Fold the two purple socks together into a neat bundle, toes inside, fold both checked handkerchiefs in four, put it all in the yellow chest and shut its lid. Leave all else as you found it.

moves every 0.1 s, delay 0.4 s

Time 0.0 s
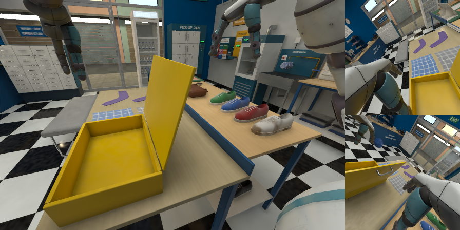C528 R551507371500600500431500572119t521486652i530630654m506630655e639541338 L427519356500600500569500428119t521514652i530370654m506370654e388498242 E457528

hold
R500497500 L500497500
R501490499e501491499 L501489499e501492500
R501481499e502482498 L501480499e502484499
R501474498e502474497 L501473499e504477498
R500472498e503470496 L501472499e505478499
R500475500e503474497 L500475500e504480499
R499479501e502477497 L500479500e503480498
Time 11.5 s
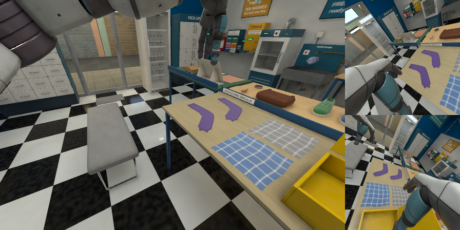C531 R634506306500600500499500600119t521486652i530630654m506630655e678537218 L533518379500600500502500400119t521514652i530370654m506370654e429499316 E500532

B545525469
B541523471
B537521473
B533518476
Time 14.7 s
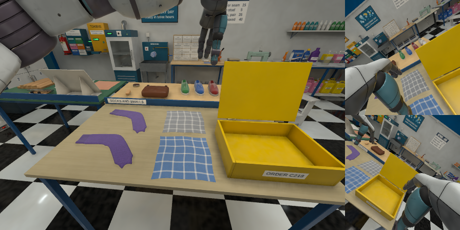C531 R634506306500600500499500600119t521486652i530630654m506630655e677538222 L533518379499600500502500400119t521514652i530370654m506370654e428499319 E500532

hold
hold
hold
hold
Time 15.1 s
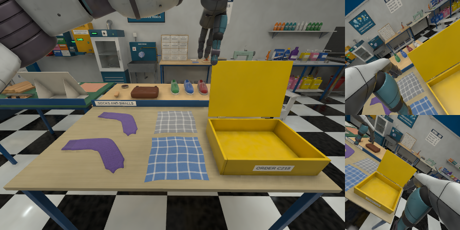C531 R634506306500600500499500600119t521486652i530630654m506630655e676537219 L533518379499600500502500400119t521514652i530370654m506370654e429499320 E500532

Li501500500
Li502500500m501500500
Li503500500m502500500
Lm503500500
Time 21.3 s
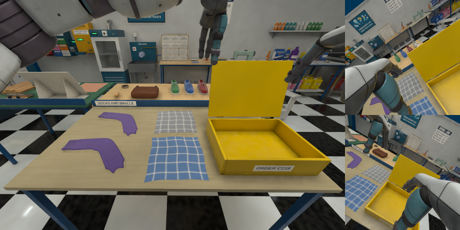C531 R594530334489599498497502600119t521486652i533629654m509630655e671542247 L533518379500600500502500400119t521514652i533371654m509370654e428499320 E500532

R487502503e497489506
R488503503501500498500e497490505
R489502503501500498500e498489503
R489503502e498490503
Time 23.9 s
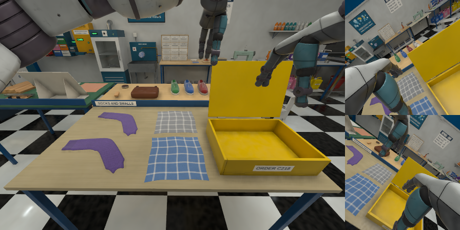C531 R576535339500600500496500600119t521486652i533629654m509630655e667524255 L533519379500600500502500400119t521514652i533371654m509370654e428499320 E500532

R481509510t500510500i500490500m500490500 L457534502500491500500t500490500i500510500m500510500
R480510511t500511500i500490500m500490500e491494517 L456535502500491500500t500490500i500510500m500510500
R478511512500499500500t500510500i500490500m500490500e490493518 L456536502499492500500t500489500i500510500m500511500
R477511513t500510500i500490500m500489500 L455536502499492500500t500489500i500510500m500511500
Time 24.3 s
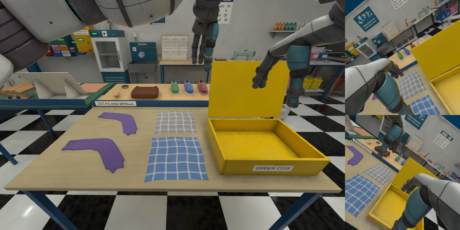C531 R573536340500600500496500600108t522493653i534619655m509623654e665523258 L526525379500600500509501400108t522507653i534381655m509377654e422502320 E500532

R476512514t500510500i500490500m500489500 L455535502499491500500t500489500i500505500m500511500
R476512514t500510500i500495500m500490500 L455536502499491501500t500490500i500505500m500505500
R477512514501499500500t500508500i500497500m500495500 L456536502500491501500t500497500i500504500m500505500
R477512513t500502500m500497500 L456536502500491500500t500497500m500504500
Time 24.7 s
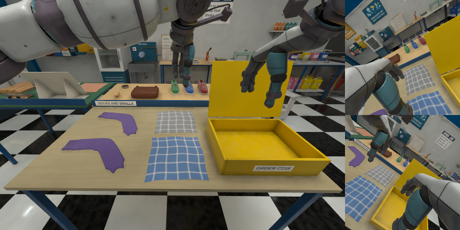C531 R564540345500600499495501600078t522508654i534604655m509608654e660520267 L505541379500600500523500403078t522492653i534396655m509393654e403512316 E500532

R477512513t500498500m500499500e485497521 L456536502500492500500t500499500i500501500m500502500
R476511513t500502500i500497500m500497500e485497521 L455536502500492500500t500491499i500504499m500504499
R476511513500499501500t500501500i500499500m500499500e485496519 L455536502500491501500t500499500i500501500m500501500
R476512513t500502500i500499500m500499500 L456536502499491501500t500497500i500502500m500503500
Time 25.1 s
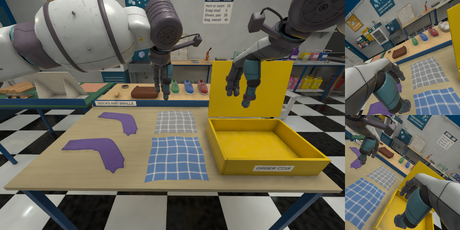C531 R554546351501600500494500600058t522519654i534597655m509597655e655520277 L487556380500600500536500407060t522483653i534403655m509401654e389520311 E500532

R477512513i500501500m500501500 L456536502500492500500t499503500i500499500m500499500
R476512513 L456536502500492500500i500499500m500499500
R476511514501499500500 L455536502500491500500t500502500
R476512513 L455535502500491500500e478515481
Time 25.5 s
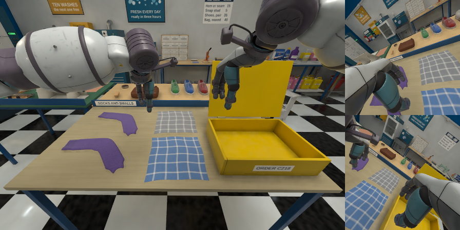C531 R545550356500600500493500600056t522519654i534595655m509595655e650518283 L470569380500600500545500411052t522478653i534405654m509405654e379527306 E500532

R477512513 L455536502500491500500e480513481
R477511513 L456536502500491500500
R479510512500499500500 L456536501500491500500
R481511511500499500500 L455536501500492501500
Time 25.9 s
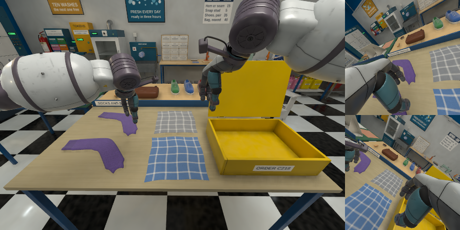C531 R535554361500600500492500600056t522519654i534596655m509596655e643519292 L452584381500600500556500417056t521480653i534404654m509404654e369535299 E500532

R484508510 L456530502501492501500
R485507507 L458525502500491500500
R489505506501499500500 L465519501500491500500
R491504505e494500505 L473511501500492500500
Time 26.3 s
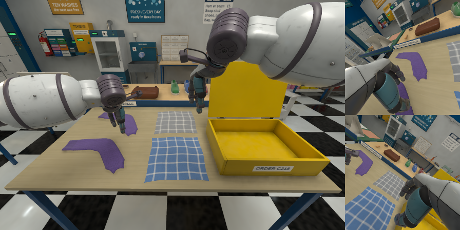C531 R526560367500600499492501600056t522519654i534596655m509596655e635520300 L433600382501600499566499425056t521480653i534404654m509404654e360542291 E500532

R496503503e498498502 L485505500e497499497
L495501500500498501500
L501499500
hold
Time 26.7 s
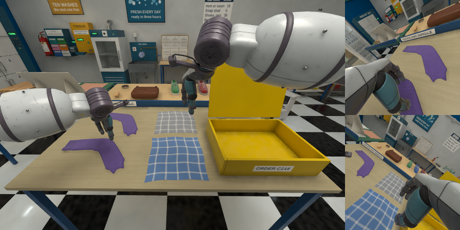C531 R519563370500600500491500600056t522519654i534596655m509596655e630521304 L416611382501600500575499434056t521480653i534404654m509404654e355547284 E500532

hold
R499500500
hold
R499500500
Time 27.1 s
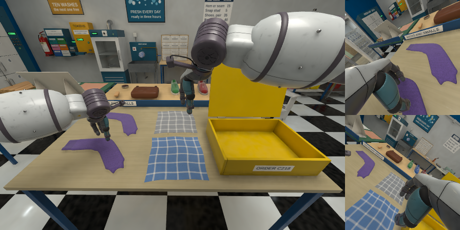C531 R518563371500600500490500600056t522519654i534596655m509596655e629520305 L412612382500600500578500437056t521480653i534404654m509404654e354546283 E500532

hold
hold
hold
L501509500
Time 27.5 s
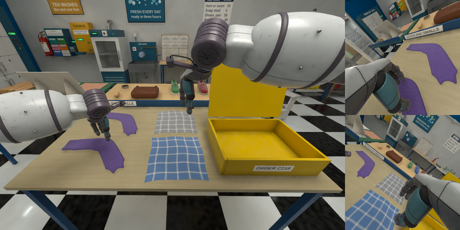C531 R518563371500600500490500600056t522519654i534596655m509596655e629520305 L412612382500600500578500437056t521480653i534404654m509404654e354546283 E500532

L502518499
L502526498
L502527499
L501525499
L501520500
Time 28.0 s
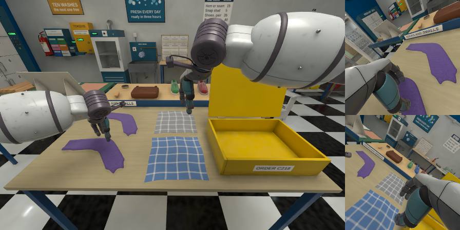C531 R518563371500600500490500600056t522519654i534596655m509596655e629520305 L413615382500600499578500437056t521480653i534404654m509404654e354547283 E500532

L500515500
L500511500
L500506500
hold
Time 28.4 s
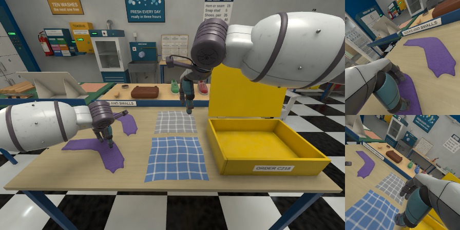C531 R518563371500600500490500600056t522519654i534596655m509596655e629520305 L413624381500600499578500437056t521480653i534404654m509404654e355551284 E500532

L500505500500500499500
hold
Lm501499501
Lt500498501i500501501m500501501
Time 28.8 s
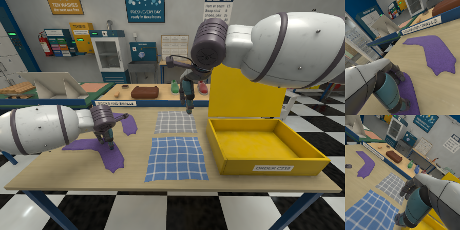C531 R518563371500600500490500600056t522519654i534596655m509596655e628520305 L413627382499600500578500437056t521480653i534404654m509404654e355552284 E500532

Lt500495500i500504500m500504500
Li500505500m500505500
Lt500495500i500505500m500505500
Lt500496500i500505500m500504500
L500505499t500496500i500505500m500504500
Lt500496500i500505500m500504500
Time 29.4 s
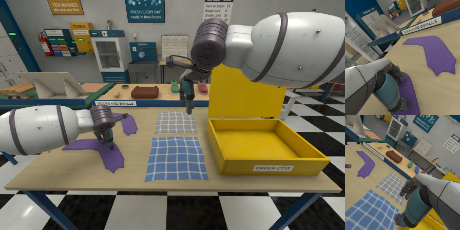C531 R518563371500600500490500600056t522519654i534596655m509596655e628520305 L413627382500600501578500438054t521479653i533405655m509405654e355553284 E500532

Lt500495500i500505500m500504500
Li500505500m500504500
Lt501495500i500505500m500504500
Lt501495500i500506500m500504501
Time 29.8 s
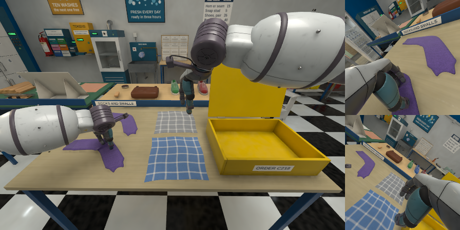C531 R518563371500600500490500600056t522519654i534596655m509596655e629520305 L413627382500600501578500438045t521475653i534410655m509411654e355553284 E500532

Lt500495500i500506500m500504501
Lt500495500i500506500m500505500
Lt500494500i500506500m500505500
Lt500495500i500506500m500505500
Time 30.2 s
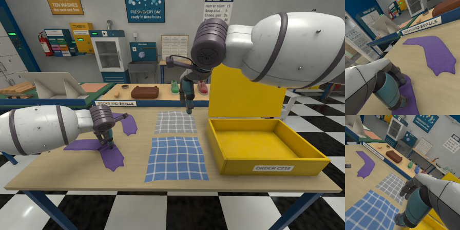C531 R518563371500600500490500600056t522519654i534596655m509596655e629520305 L413627382500600501578500438036t521472653i534415655m509416654e355553284 E500532

Lt500494500i500506500m500505500
Lt500494500i500506500m500505500
Lt500494500i500506500m500505500
Lt500494500i500506500m500505500
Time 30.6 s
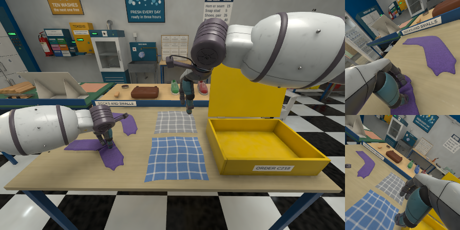C531 R518563371500600500490500600056t522519654i534596655m509596655e629520305 L413627382500600501578500438024t521466654i534421655m509422655e355552284 E500532

Lt500494500i500507500m500505500
Lt500493500i500507500m500505500
Lt500493499i500507499m500505500
Lt500493499i500502499m500506500
